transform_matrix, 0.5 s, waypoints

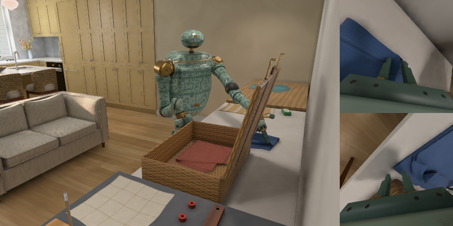R 396 -247 808, 37 21 -90, -3 98 21, 30. L 737 75 811, 64 -6 -77, 52 -70 49, 29. Base. Camera 1549 -1096 1405, -81 50 -30, 53 85 -1
right matrix: -0.927 -0.031 0.373 0.396 0.050 0.977 0.207 -0.247 -0.371 0.211 -0.904 0.808; gripper: 0.030
left matrix: 0.571 0.517 0.637 0.737 0.707 -0.704 -0.062 0.075 0.417 0.486 -0.768 0.811; gripper: 0.029
base: 0.000 0.000 0.000

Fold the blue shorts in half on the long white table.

right matrix: -0.964 -0.009 0.265 0.383 0.031 0.988 0.148 -0.257 -0.263 0.151 -0.953 0.860
left matrix: 0.652 0.412 0.636 0.715 0.580 -0.812 -0.068 0.058 0.488 0.414 -0.768 0.866; gripper: 0.030
